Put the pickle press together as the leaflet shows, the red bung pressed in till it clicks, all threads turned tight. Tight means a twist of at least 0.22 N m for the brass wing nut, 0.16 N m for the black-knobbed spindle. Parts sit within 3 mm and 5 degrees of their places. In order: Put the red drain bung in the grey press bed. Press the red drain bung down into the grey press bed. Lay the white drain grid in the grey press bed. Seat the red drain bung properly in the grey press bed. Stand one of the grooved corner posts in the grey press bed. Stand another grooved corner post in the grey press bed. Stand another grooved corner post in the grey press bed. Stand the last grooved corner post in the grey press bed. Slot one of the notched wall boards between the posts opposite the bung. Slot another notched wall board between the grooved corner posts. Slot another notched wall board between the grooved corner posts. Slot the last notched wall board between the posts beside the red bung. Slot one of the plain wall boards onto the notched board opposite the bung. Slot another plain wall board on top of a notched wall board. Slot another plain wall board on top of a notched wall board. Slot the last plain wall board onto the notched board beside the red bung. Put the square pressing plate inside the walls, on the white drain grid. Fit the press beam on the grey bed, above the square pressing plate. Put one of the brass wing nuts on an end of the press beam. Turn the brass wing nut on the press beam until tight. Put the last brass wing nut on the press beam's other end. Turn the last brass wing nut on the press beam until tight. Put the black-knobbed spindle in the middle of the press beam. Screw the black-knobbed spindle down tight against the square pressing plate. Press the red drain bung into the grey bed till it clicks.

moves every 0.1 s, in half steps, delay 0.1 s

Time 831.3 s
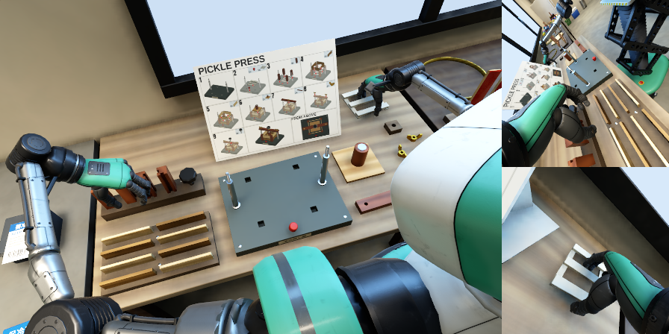C554 R591694452501600500470500595079t515500624i524594626m506594625r490540566l478539560e628632352 L423647340500600500402500478041t515481625i524425625m507425625r490460566l479461559e436611266

hold
hold
Rt500503500i500499500m500497500
Rt500505500i500497500m500495500
Rt500505500m500495500
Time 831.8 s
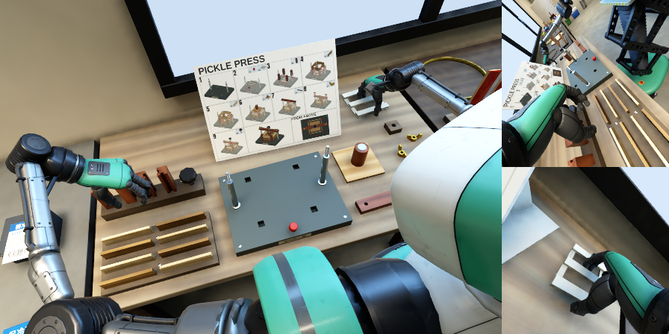C554 R591694452501600500470500595078t515500624i524594626m506593625r490540566l478539560e628632352 L423647340500600500402500478041t515481625i524425625m507425625r490460566l479461559e436611266

Rt500505500i500497500m500495500
Rt500505500i500497500m500495500
Rt500505500i500497500m500495500
Rt500499500i500497500m500501500
Rt500499500i500497500m500501500
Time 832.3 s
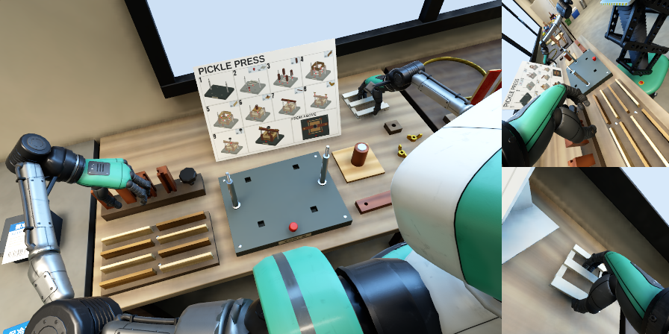C554 R591694452501600500470500595067t515506624i524589626m506587626r490540566l478539560e628632352 L423647340500600500402500478041t515481625i524425625m507425625r490460566l479461559e436611266

Ri500497500
Rt500502500i500501500m500499500
Rt500507501i499500500m500497500r500500499l501501499
Rt500512500i499497500m500495499r500500497l501500497
R500496500i500496500m500495499l501500497e508494502
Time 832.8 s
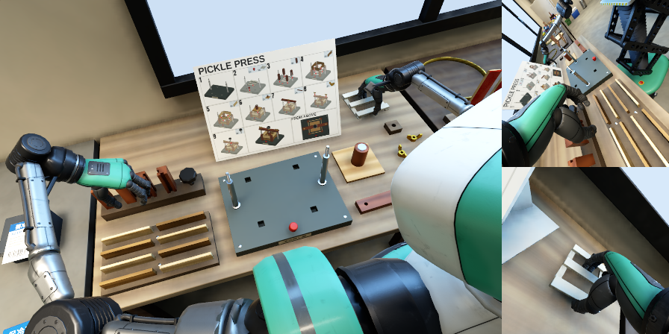C554 R591694452501600500470500595067t515506624i524588626m506588626r490540566l479539560e628632352 L423647340500600500402500478041t515481625i524425625m507425625r490460566l479461559e436611266

R502478499i500495500m500494499r500500497l501500497
R502454499r500500497l501501497
R499420498r500500497
R497394495r500500497l500500498
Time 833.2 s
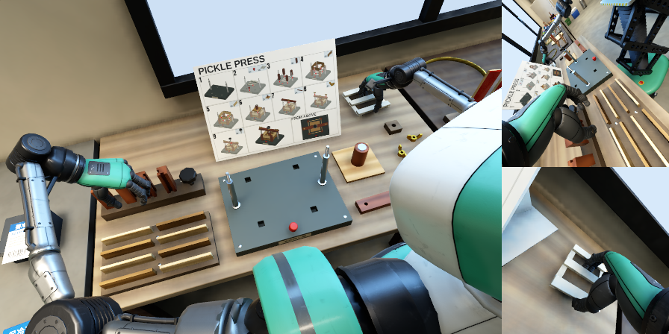C554 R591690452501600500470500595065t515507625i524587626m506587625r490540562l479539556e631631352 L423647340500600500402500478041t515481625i524425625m507425625r490460566l479461559e436611266

R493374488r500501497l500500498
R491368477
R485366467r500501498l500501498
R479372454
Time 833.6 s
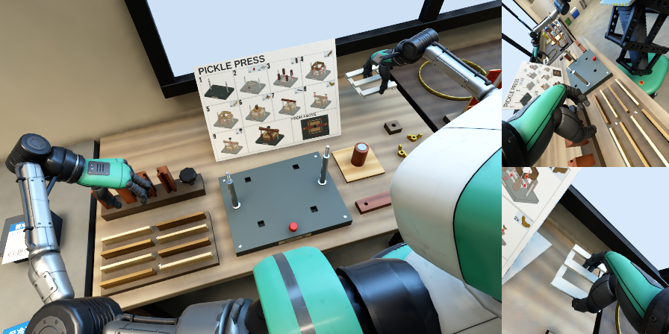C554 R590666450501600501470499595065t515507625i524587626m506587625r490540558l479540553e637626353 L423647340500600500402500478041t515481625i524425625m507425625r490460566l479461559e436611266

R467384436500502500500e528470499
R460398416r499501499l500501499
R449422395
R440446384
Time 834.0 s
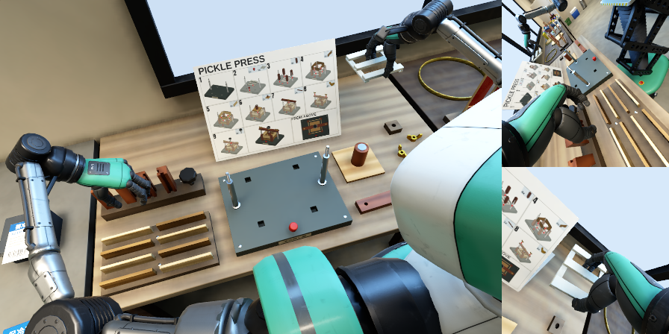C554 R584642438501600502471499596065t515507625i524587626m506587625r490541557l478541552e643620352 L423647340500600500402500478041t515481625i524425625m507425625r490460566l479461559e436611266

R430468379496502500500r500502499
R424480380
R414490384498502501500
R407496388498502501500
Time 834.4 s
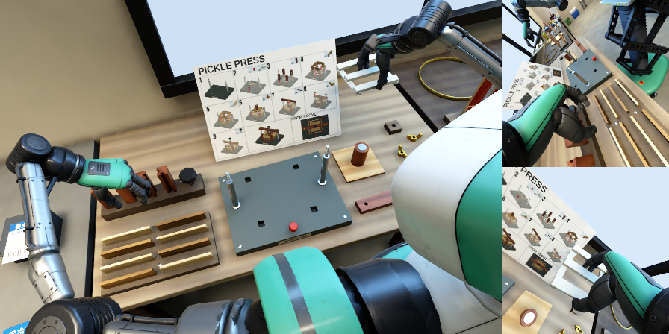C554 R570634413501600501472499596065t515507625i524587626m506587625r490543556l478541551e644621352 L423647340500600500402500478041t515481625i524425625m507425625r490460566l479461559e436611266

R401504392e437510520
R395510398497502499500
R391516403
R389520408498502501500
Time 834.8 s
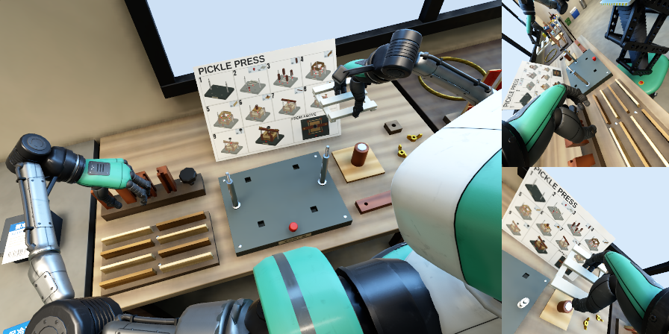C554 R550634391500600501473500596065t515507625i524587626m506587625r490543556l478541551e632624355 L423647340500600500402500478041t515481625i524425625m507425625r490460566l479461559e436611266

R389522411
R390526413500502500500e399494504
R397540418500502500500e416468509
R409560429e435452509
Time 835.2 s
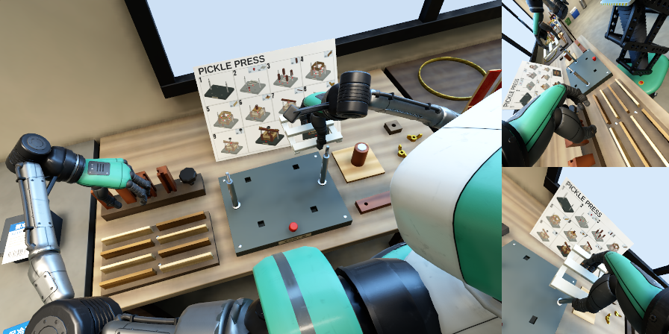C554 R527639373500600500475500597065t515507625i524587626m506587625r490543556l478541551e611626356 L423647340500600500402500478041t515481625i524425625m507425625r490460566l479461559e436611266

R432584448e457464506
R455600465498502501500e469496496
R475610478e484530486
R485608488e494542483
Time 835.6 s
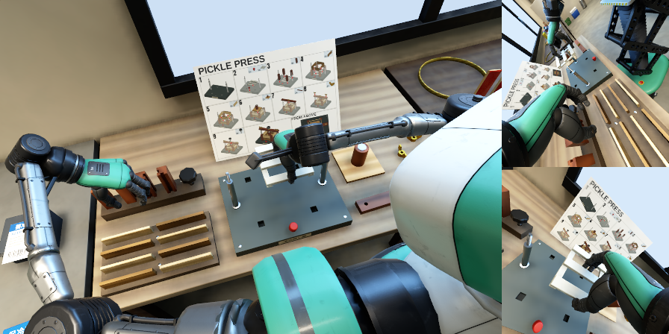C554 R512655361501600500476500597065t515507625i524587626m506587625r490543556l478541551e600620357 L423647340500600500402500478041t515481625i524425625m507425625r490460566l479461559e436611266

R494604494e504540483
R499598498
R500574500e506540482
R502552499
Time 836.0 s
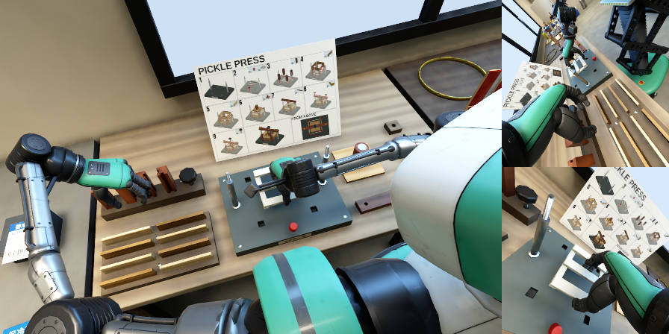C554 R510677359501600499477501597065t515507625i524587626m506587625r490543556l478541551e599628354 L423647340500600500402500478041t515481625i524425625m507425625r490460566l479461559e436611266

R502526499
hold
hold
R500498500
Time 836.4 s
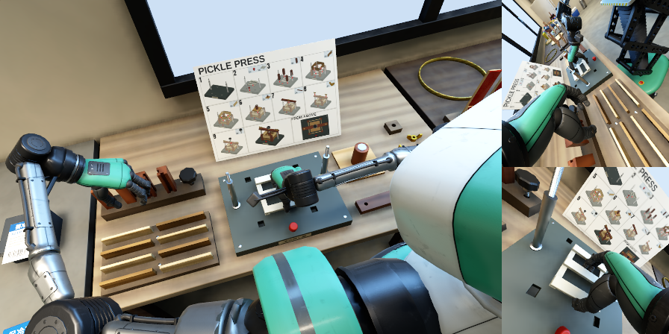C554 R510684359500600499476501597065t515507625i524587626m506587625r490543556l478541551e600632352 L423647340500600500402500478041t515481625i524425625m507425625r490460566l479461559e436611266

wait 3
R500502500501498502500
R499504503500498504500
R501512502499498503500
R501514502
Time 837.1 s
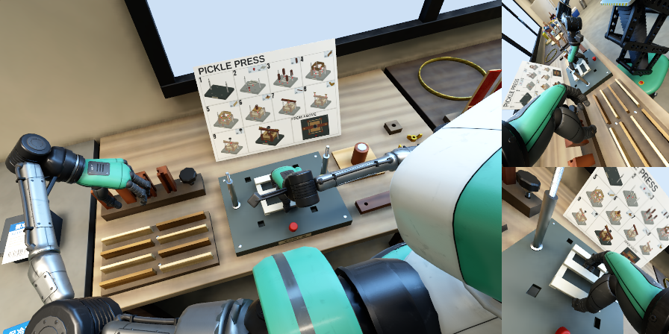C554 R510685359499600500476500597065t515507625i524587626m506587625r490543556l478541551e601632352 L423647340500600500402500478041t515481625i524425625m507425625r490460566l479461559e436611266

hold
R500502500
hold
hold
Rt501505500i500498500m500497500
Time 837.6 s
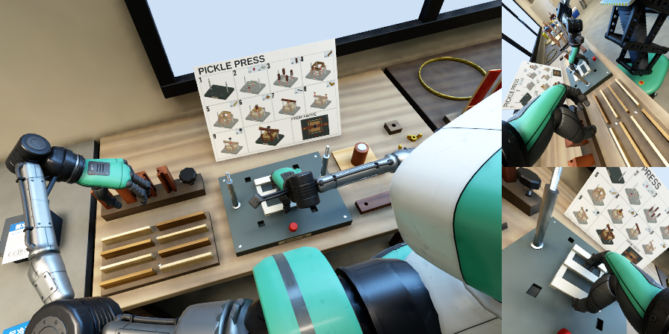C554 R510687360499600499475500597066t515507625i524588626m506587625r490543556l478541551e601633351 L423647340500600500402500478041t515481625i524425625m507425625r490460566l479461559e436611266

R500498500t499500500i500500501m500499500
Rt500499500i500501500m500501500
R500494500t500499500i500502500m500502500
R500486500t500498500i500502500m500503500
R501478502t500497500i500503500m500503500
R502474499t500496500m500503500r500499502l500499501
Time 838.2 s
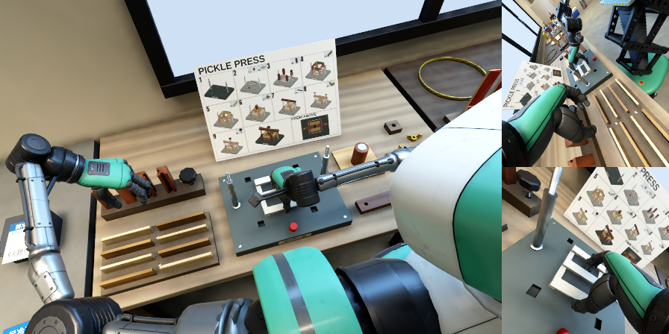C554 R510685360499600499475500597070t515505625i524590626m506590625r490543556l478541551e601633352 L423647340500600500402500478041t515481625i524425625m507425625r490460566l479461559e436611266

R502474499r500498504l500499503
R500482500r500497505
Rr500499506l501499505
hold
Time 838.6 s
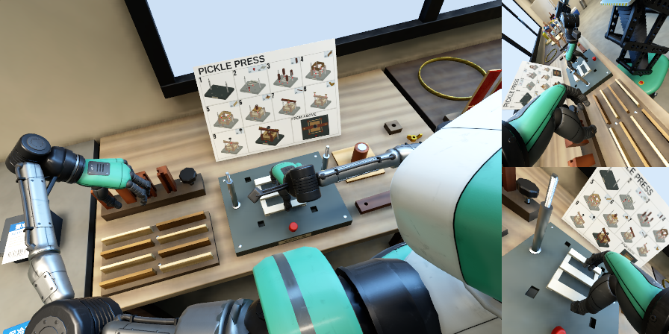C554 R510681360499600499475500597075t515501625i524592626m506592625r490540560l478540554e601631352 L423647340500600500402500478041t515481625i524425625m507425625r490460566l479461559e436611266

Rr500500504l500500503
R501500497500498500500t500502500i500499500m500497500r500500503l500499503
R501498490500486500500t500508500i500494500m500492500
R501498483500472500500t500511500i500490500m500488500r500500501
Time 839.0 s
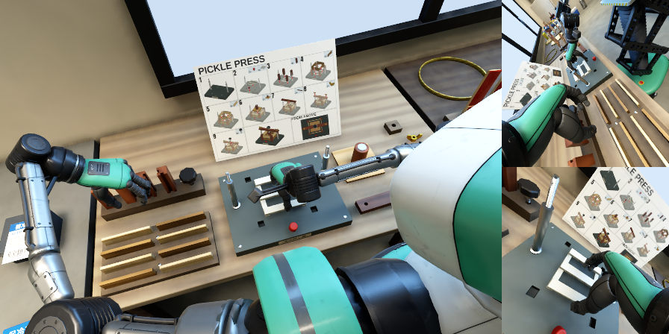C554 R510681359499600499474500597073t515503625i524591626m506591625r490540566l478539559e601631352 L423647340500600500402500478041t515481625i524425625m507425625r490460566l479461559e436611266

R501496471500458500500t500511500i500490500m500488500e529484513
R500494462502446499500t500510500i500490500m500488500
R501494460502438499500t500510500i500489500m500495500
R501494460500436500500t500508500i500494500m500495500
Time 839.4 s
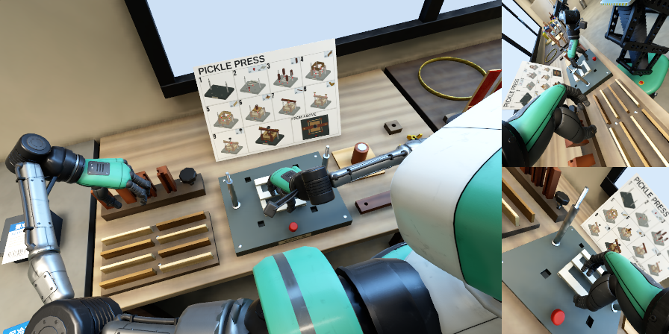C554 R510680353500600500444500583045t515516625i524577626m506575625r490540566l478539559e606629354 L423647340500600500402500478041t515481625i524425625m507425625r490460566l479461559e436611266

R501494460500438500500t500503500i500495500m500496500
R500494458500438500500t500499500m500499500e526476512
R501494460500440500500t500504499i500496499m500497499r500500499l501501499
R501496464500444500500t500502500i500500499m500499500r500499500l501500500
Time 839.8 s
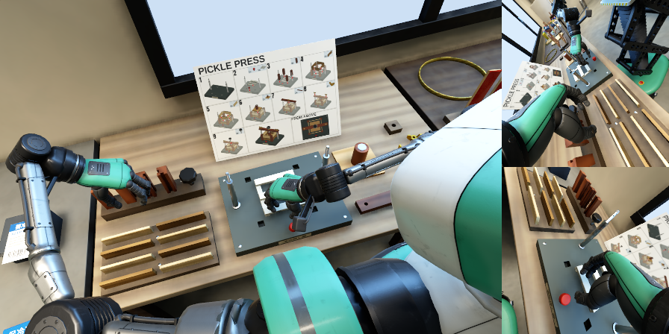C554 R510679344500600500414500550036t515521625i524571626m506572625r490540566l478539559e613625357 L423647340500600500402500478041t515481625i524425625m507425625r490460566l479461559e436611266

R500504474500460500500r500499500
R501512486500478500500r500500501
hold
hold
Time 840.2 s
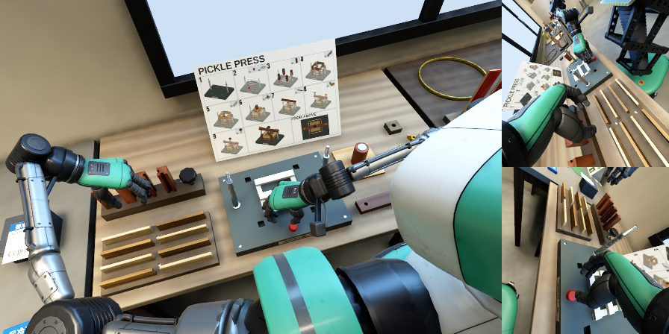C554 R510680340500600501404500528033t515523625i524571625m506571625r490540566l479539559e615623358 L423647340500600500402500478041t515481625i524425625m507425625r490460566l479461559e436611266

R500500500
Rr500500499
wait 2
R502508499
R502514499499500498500
R500516500
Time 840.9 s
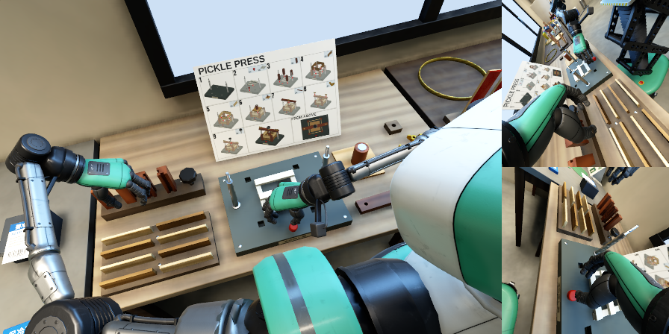C554 R510681340500600500404500528033t515523625i524571625m506571625r490540566l479539559e615623357 L423647340500600500402500478041t515481625i524425625m507425625r490460566l479461559e436611266

R497510502
R495508503
R496508505
R498508504
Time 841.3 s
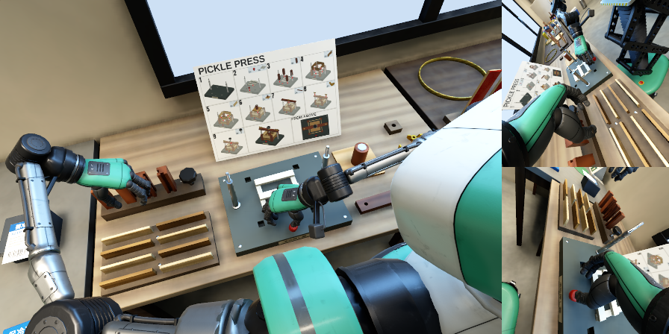C554 R510683340501600500404501528035t515521625i524571625m506571625r490540566l479539559e614624357 L423647340500600500402500478041t515481625i524425625m507425625r490460566l479461559e436611266

Rt500503499
Rt500504499
Rt500505499
hold
Rt500506500
Rt500507500
R496508505501494502500
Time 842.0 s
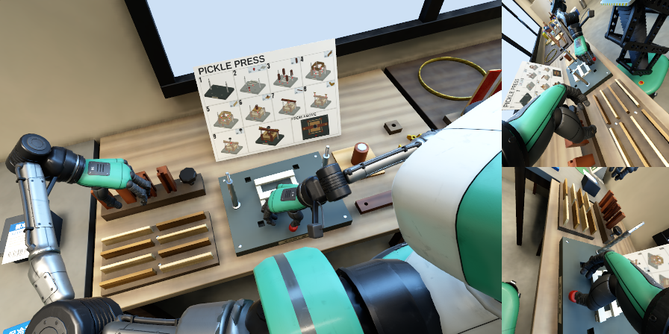C554 R510683340501600500404501528036t515520624i524571625m506571625r490540566l479539559e614624357 L423647340500600500402500478041t515481625i524425625m507425625r490460566l479461559e436611266

R491510505501488502500t500508499
R491512505501486502500
R491514505501486502500t499509499
Rt499508499
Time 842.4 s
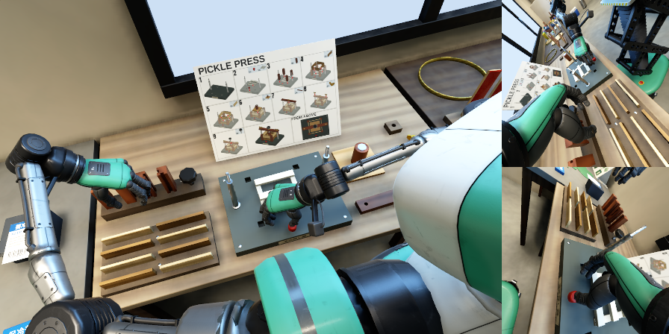C554 R509683340501600500402501521035t516521625i524571625m506571625r490540566l479539559e613623357 L423647340500600500402500478041t515481625i524425625m507425625r490460566l479461559e436611266

Rt498506499
Rt498502500
Rt499498501
Rt499494501
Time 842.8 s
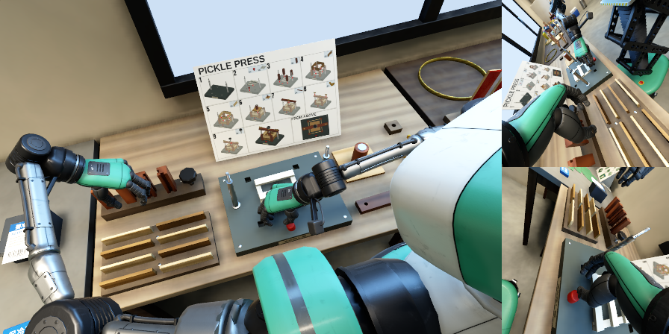C554 R508684341501600500402501518024t515532623i524571625m506571625r490540566l479539559e613623358 L423647340500600500402500478041t515481625i524425625m507425625r490460566l479461559e436611266

Rt500491501
R502502499t500490502
R500496500t500488502
R500488500t500487502
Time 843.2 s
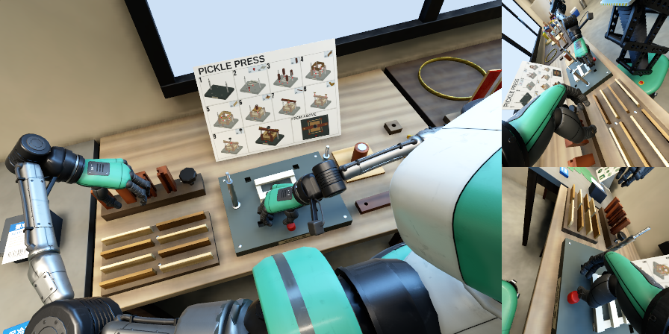C554 R507684341500600500402500518025t514531623i524571625m506571625r490540566l479539559e613623357 L423647340500600500402500478041t515481625i524425625m507425625r490460566l479461559e436611266

R508486498500502500500t500487502
R518488496500506500500e514492503
R526494493500510500500t500493501e520494502
R528496492500510500500t501502500e523500500
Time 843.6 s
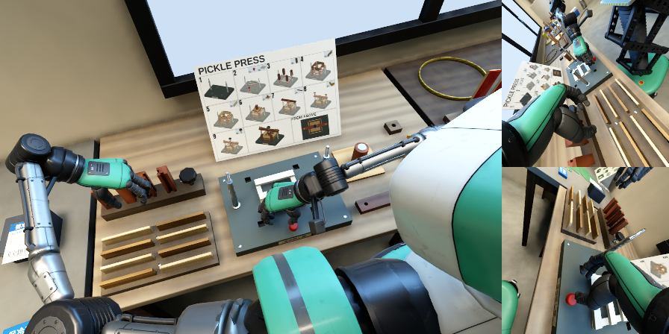C554 R509682340500600500402500520037t515519625i524571625m506571625r490540566l479539559e614622358 L423647340500600500402500478041t515481625i524425625m507425625r490460566l479461559e436611266

R528498492500510500500t500505499
R525498494500510500500t500505499
R516498495
R506498499t500502500
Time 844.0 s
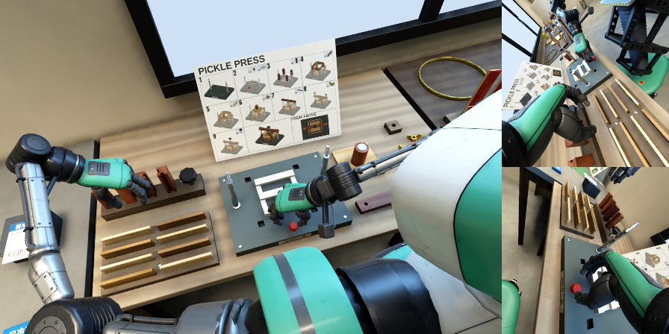C554 R514681339500600500404500527035t515521624i524571625m506571625r490540566l479539559e619623358 L423647340500600500402500478041t515481625i524425625m507425625r490460566l479461559e436611266

Rt500501500
hold
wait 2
R508508498
R514514496
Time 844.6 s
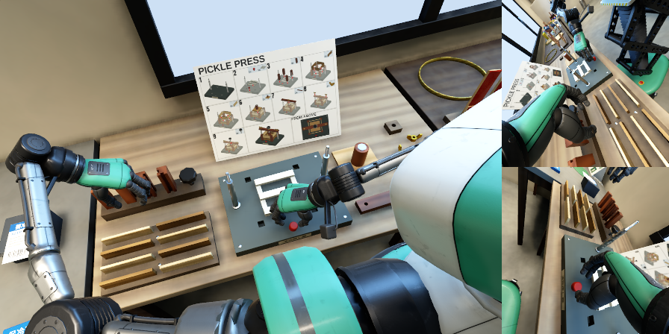C554 R515681339500600500404500528033t515523624i524571625m506571625r490540566l479539559e619623357 L423647340500600500402500478041t515481625i524425625m507425625r490460566l479461559e436611266

R511520495
R505520497
R502514499
hold
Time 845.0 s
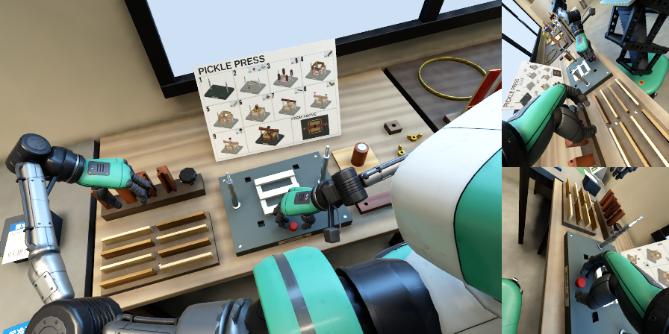C554 R517685338500600500404500528033t515523624i524571625m506571625r490540566l479539559e621624357 L423647340500600500402500478041t515481625i524425625m507425625r490460566l479461559e436611266

hold
hold
Rt500504500i500496500m500495500
hold
Rt500504500i500496500m500495500
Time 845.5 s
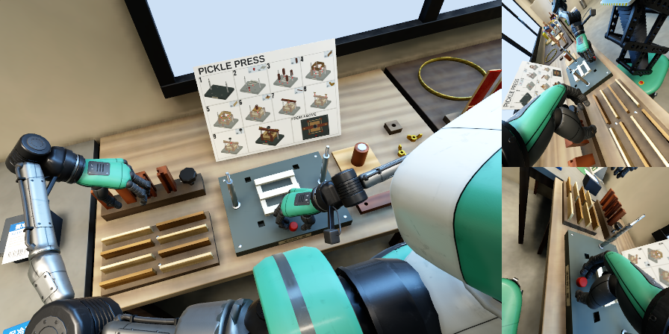C554 R517685338500600500404500528029t515525624i524569625m506568625r490540566l479539559e621625357 L423647340500600500402500478041t515481625i524425625m507425625r490460566l479461559e436611266

Rt500504500i500496500m500495500
Rt500504500i500496500m500495500
Rt500504500i500496500m500497500
Rt500504500i500496500m500500499
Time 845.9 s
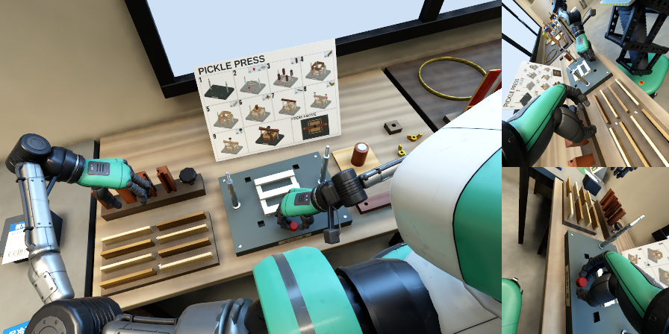C554 R517685338500600500404500528019t515530624i524564625m506563626r490540566l479539559e621625357 L423647340500600500402500478041t515481625i524425625m507425625r490460566l479461559e436611266

Rt500504500i500496500
Rt500501500i499500500m500498499
Rt502517494i498492497m499489497r500500499l500501499
Rt504534484i497482493m499481492r500500497l500500498
Rt506544474i497476489m499476487l501500497
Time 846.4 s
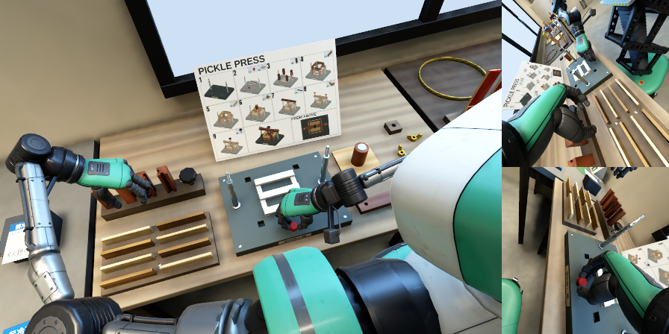C554 R517685338500600500404500528014t516533624i523562625m506562625r490540565l479539559e621625357 L423647340500600500402500478041t515481625i524425625m507425625r490460566l479461559e436611266

R500500500t504536481i497480492m499479489r500500497l501500497
R497500502t503528486i494488495m500481490r500500497
R495502503t504524488i493495498m501477488r500500497l500500498
R494506506t507528486i495490496m501473486r500500497l500500498
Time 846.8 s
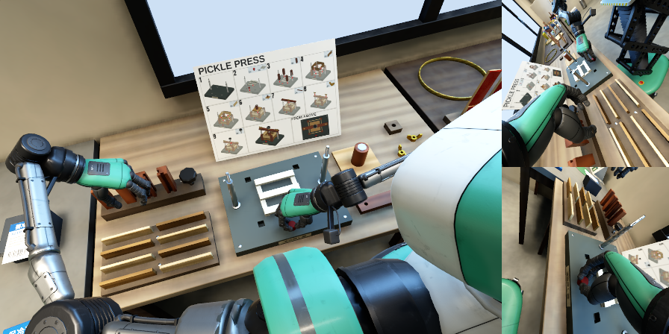C554 R517685338500600500404500527007t513539622i525556623m505567627r490540561l479539555e621625357 L423647340500600500402500478041t515481625i524425625m507425625r490460566l479461559e436611266

R497506507t508531483i495487494m500470483r500500497l500500498
Rt509535479i495485493m501468481r500501497l500501498
Rl500501498
Rt509534480
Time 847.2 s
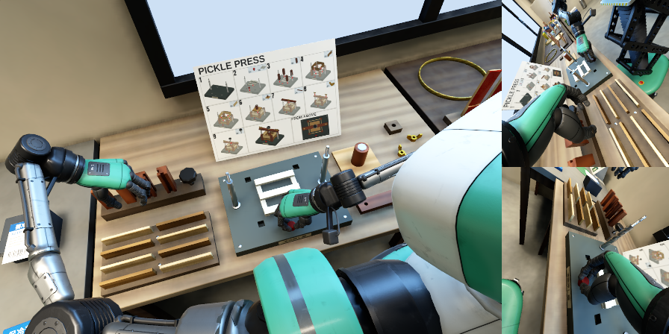C554 R516685337500600499404500527006t512540621i524556623m503566627r490540558l479540553e620625356 L423647340500600500402500478041t515481625i524425625m507425625r490460566l479461559e436611266

Rt510534480i496484492r499501499l500501499
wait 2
R501506506m502468480r500502499l500501499
R502508503
R503508501
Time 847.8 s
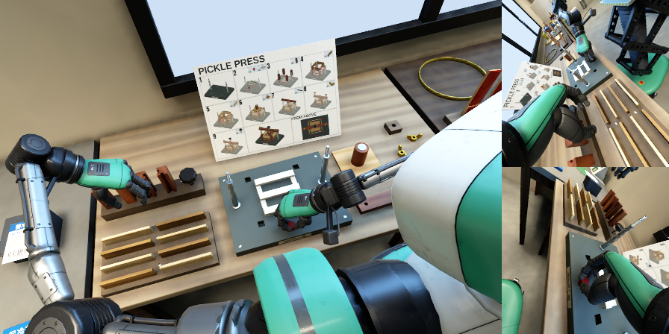C554 R516685337500600499404500527006t512540621i524556623m503566627r490542556l478542551e620625356 L423647340500600500402500478041t515481625i524425625m507425625r490460566l479461559e436611266

R504510500
R504512500
R504514500t510533481m502469481
R504514500
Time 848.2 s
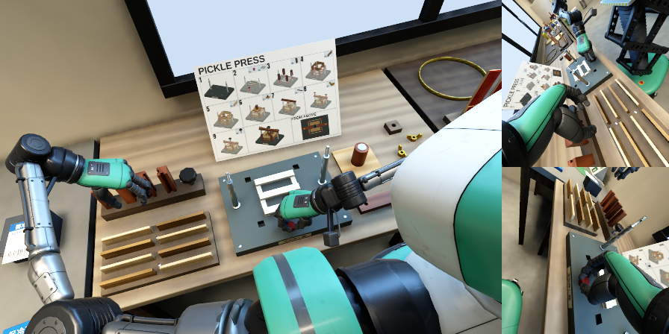C554 R516686337499600500404499527006t512540621i524557623m503566626r490543556l478542550e620626356 L423647340500600500402500478041t515481625i524425625m507425625r490460566l479461559e436611266

hold
hold
R506516501
R507520500t511532481m502468480
R508524502
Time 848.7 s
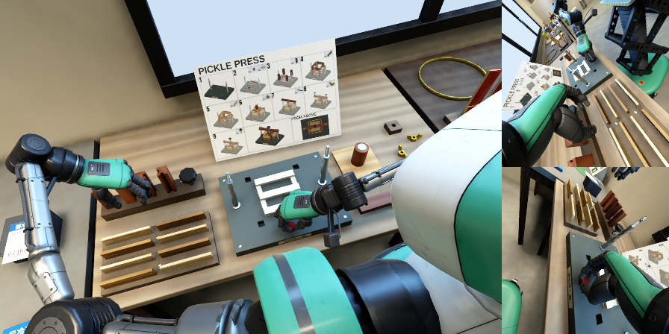C554 R516686337499600501404499527006t512540621i523557623m503566626r490543556l478542550e620626356 L423647340500600500402500478041t515481625i524425625m507425625r490460566l479461559e436611266

R508528502
R508532502t509535478m502472486
R509534504
R509534504497502495500
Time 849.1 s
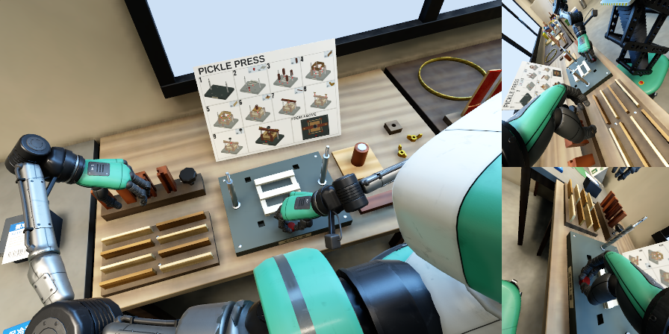C554 R516686336498600501404498527006t511541621i523557623m503567626r490543556l478542550e621626356 L423647340500600500402500478041t515481625i524425625m507425625r490460566l479461559e436611266

hold
hold
R507522503
R505518504
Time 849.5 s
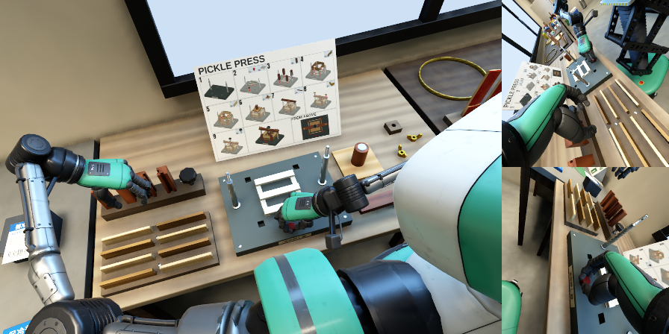C554 R517687336498600500404498528006t509541620i523556623m504569626r490543556l478542550e621627355 L423647340500600500402500478041t515481625i524425625m507425625r490460566l479461559e436611266

R504512502
R504506502
R501502502
R501498502
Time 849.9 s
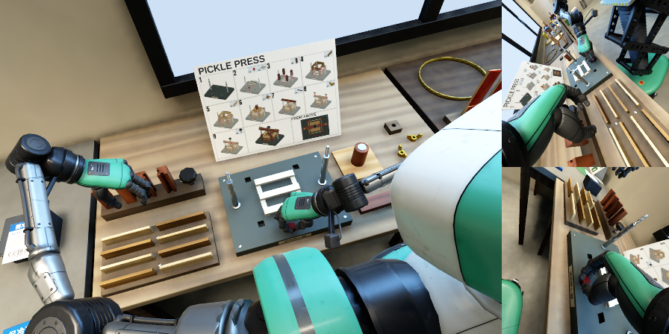C554 R517687336499600500404499528006t509541620i523556623m505569626r490543556l478542550e621627356 L423647340500600500402500478041t515481625i524425625m507425625r490460566l479461559e436611266

hold
R501498502
hold
hold
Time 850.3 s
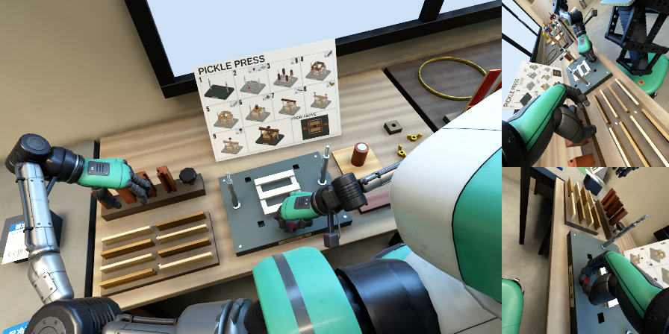C554 R517687336500600499404500528006t508542620i523555623m505569627r490543556l478542550e621627356 L423647340500600500402500478041t515481625i524425625m507425625r490460566l479461559e436611266

hold
Rt507518492i499493497m500483494e498490504
R503496501t501500500i500500501m500499500
R503494501t500499500i500501500m500501500
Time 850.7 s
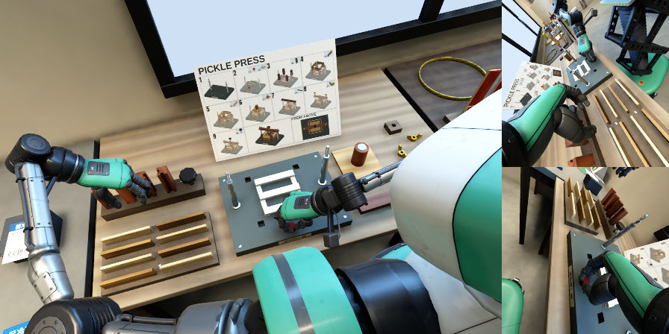C554 R517687336500600499404500528006t508541620i523555623m504570627r490543556l478542550e621626356 L423647340500600500402500478041t515481625i524425625m507425625r490460566l479461559e436611266

R502494499t500499500i499502500m501501500
R500486500t500498499i499502499m500501499
R500476500t500497500i500503500m500501499
R501462502t502487502i501512501m500505498r500499504l500499503
